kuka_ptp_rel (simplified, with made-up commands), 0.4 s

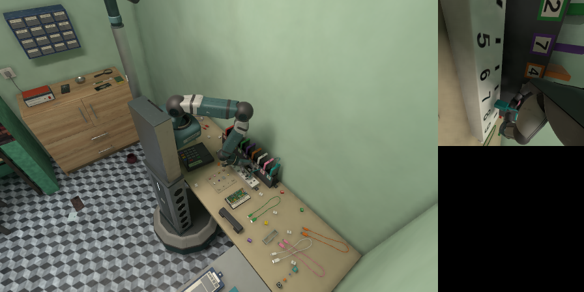R joints 52 82 119 -83 -69, 312 -365 61, -7 -82 -57, 100 -7 -3, 2, tips 18 30 106, 19 51 108, 6 43 74. Torso joints 806. Base. Camera -452 -838 1249, 48 49 -73, 73 -69 1

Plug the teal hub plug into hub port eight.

PTP_REL {A1 0.66, A2 -2.87, A3 1.07, A4 6.84, A5 5.10}
GRIP(0.0)
SET_thumb({thumb_x 3.2, thumb_y 25.1, thumb_z -13.6})
SET_index({index_x 4.7, index_y -18.0, index_z -16.4})
SET_middle({middle_x 0.1, middle_y -0.3, middle_z -3.6})
